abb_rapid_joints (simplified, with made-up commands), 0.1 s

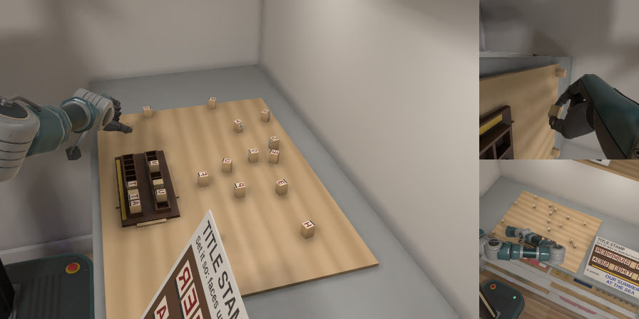R joints 76 66 -112 131 -97 13 94, 375 -35 64, 62 39 -68, -54 84 0, 7, tips 15 32 124, 15 64 125, 7 44 69, -10 40 61, -21 40 55. Torso joints 677. Base. Camera 390 -1030 643, 23 78 -58, 96 -27 1
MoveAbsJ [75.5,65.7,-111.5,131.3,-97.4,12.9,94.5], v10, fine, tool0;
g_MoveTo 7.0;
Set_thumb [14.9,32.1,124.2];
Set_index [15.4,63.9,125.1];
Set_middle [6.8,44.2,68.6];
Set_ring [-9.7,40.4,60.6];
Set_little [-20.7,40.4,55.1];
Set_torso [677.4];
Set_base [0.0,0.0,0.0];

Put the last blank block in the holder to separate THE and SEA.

MoveAbsJ [80.7,65.8,-111.9,132.9,-93.1,16.7,96.5], v300, fine, tool0;
g_MoveTo 0.0;
Set_thumb [16.0,45.9,119.7];
Set_index [17.2,51.0,121.4];
Set_middle [6.8,44.2,66.4];
Set_ring [-9.8,40.3,59.1];
Set_little [-20.8,40.2,53.6];
Set_base [0.0,-0.1,0.0];
